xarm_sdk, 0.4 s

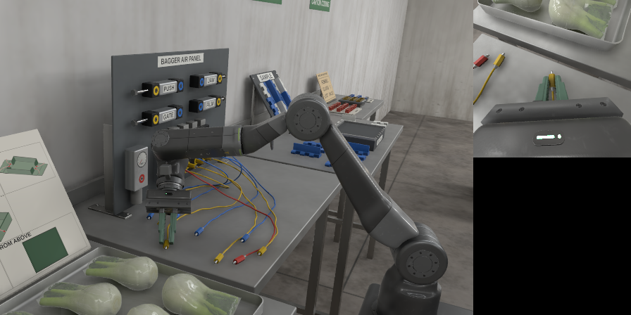R 610 274 18, -35 61 -71, 87 49 -1, 12. Base. Camera 52 1123 538, 40 -87 -29, -90 -43 6
arm.set_servo_cartesian([610.4, 274.1, 17.6, -179.5, -44.9, 119.2])
arm.set_gripper_position(96)
base.move(0.0, 0.0, 0.0)

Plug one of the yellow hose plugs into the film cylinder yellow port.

arm.set_servo_cartesian([610.9, 273.2, 24.6, -179.4, -44.9, 117.8])
arm.set_gripper_position(0)
base.move(-0.1, 0.0, 0.0)
